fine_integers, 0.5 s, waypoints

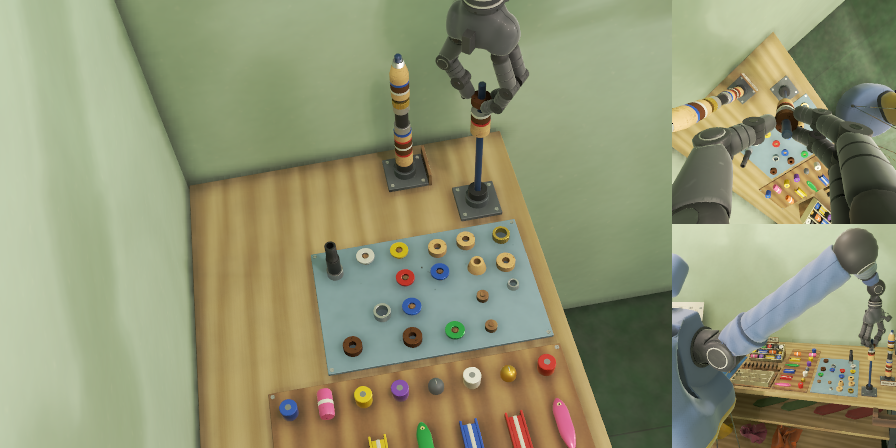R 517 -734 271, 0 0 -100, -79 61 0, 21, tips 0 -22 175, 15 21 177, -15 21 177. Base. Camera 696 201 1220, 5 -60 -80, -99 6 -11
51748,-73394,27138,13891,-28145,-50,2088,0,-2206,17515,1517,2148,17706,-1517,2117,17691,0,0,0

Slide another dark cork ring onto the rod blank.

51673,-73347,25097,13891,-28160,-50,2422,0,-2443,17534,1517,2357,17700,-1517,2333,17690,-5,-7,-2
